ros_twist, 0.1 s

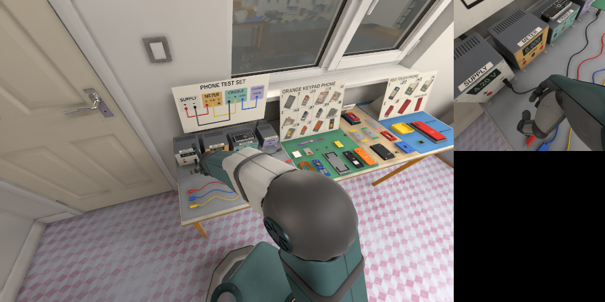R 141 584 69, -50 54 -68, 78 -6 -62, 12, tips 17 28 106, 17 67 108, 6 43 74. Base. Head 46 52. Camera -8 227 696, 43 44 -79, 72 -70 0

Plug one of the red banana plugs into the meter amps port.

twist: {linear: {x: -0.058, y: -0.052, z: 0.001}, angular: {x: 0.19, y: -0.46, z: 0.91}}
gripper: {position: 0.013}
thumb: {thumb_x: 0.000, thumb_y: 0.000, thumb_z: 0.000}
index: {index_x: 0.000, index_y: 0.000, index_z: 0.000}
middle: {middle_x: 0.000, middle_y: 0.000, middle_z: 0.000}
cmd_vel: {linear: {x: 0.000, y: 0.000}, angular: {z: 0.00}}
head: {pan: 0.00, tilt: 0.00}
